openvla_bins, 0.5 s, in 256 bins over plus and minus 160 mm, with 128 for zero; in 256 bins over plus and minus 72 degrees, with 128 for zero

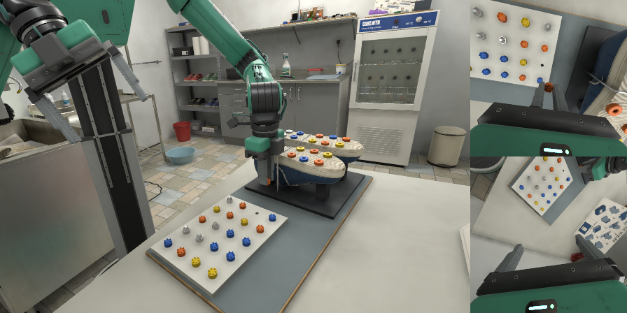R -198 -65 389, 52 82 23, 83 -56 10, 110. L 82 56 662, 7 92 38, 64 -33 69, 17. Base. Camera 439, -7 -92 -38

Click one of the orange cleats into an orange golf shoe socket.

128 128 128 128 128 128 255 187 63 115 128 128 128 1 128 128 128
